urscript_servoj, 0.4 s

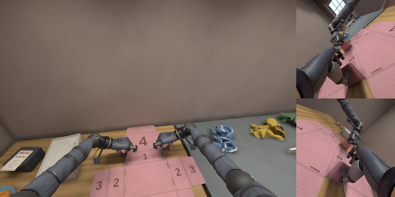R joints 39 28 -27 58 98 -80 -92, 585 -183 60, 9 39 -92, 2 92 39, 29, tips 16 16 107, 16 75 107, 7 44 75, -10 40 66, -21 39 60. L joints 53 17 -61 53 112 -59 -88, 593 -9 60, 5 -39 -92, 7 92 -39, 29, tips 15 -15 107, 16 -75 107, 6 -44 75, -10 -40 66, -21 -39 60. Torso joints 749. Base. Head -12 30. Camera 143 -19 685, 85 -18 -50, -21 -98 0
servoj([0.6745, 0.4867, -0.4736, 1.0101, 1.7020, -1.3877, -1.5998]) # right
rq_move(179) # right
set_thumb([0.016, 0.016, 0.107]) # right
set_index([0.016, 0.075, 0.107]) # right
set_middle([0.007, 0.044, 0.075]) # right
set_ring([-0.010, 0.040, 0.066]) # right
set_little([-0.021, 0.039, 0.060]) # right
servoj([0.9207, 0.2883, -1.0575, 0.9241, 1.9623, -1.0383, -1.5331]) # left
rq_move(178) # left
set_thumb([0.015, -0.015, 0.107]) # left
set_index([0.016, -0.075, 0.107]) # left
set_middle([0.006, -0.044, 0.075]) # left
set_ring([-0.010, -0.040, 0.066]) # left
set_little([-0.021, -0.039, 0.060]) # left
set_torso([0.749])
set_base([0.000, 0.000, 0.0000])
set_head([-0.2072, 0.5195])

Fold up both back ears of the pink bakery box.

servoj([0.5932, 0.4174, -0.3809, 0.9396, 1.8032, -1.3620, -1.8885]) # right
rq_move(180) # right
set_thumb([0.016, 0.017, 0.107]) # right
set_middle([0.007, 0.044, 0.074]) # right
servoj([0.8030, 0.2222, -0.9226, 0.8430, 2.0540, -1.0297, -1.8835]) # left
rq_move(180) # left
set_thumb([0.016, -0.017, 0.107]) # left
set_index([0.016, -0.075, 0.108]) # left
set_middle([0.006, -0.043, 0.074]) # left
set_little([-0.021, -0.039, 0.059]) # left
set_base([0.000, 0.000, 0.0002])
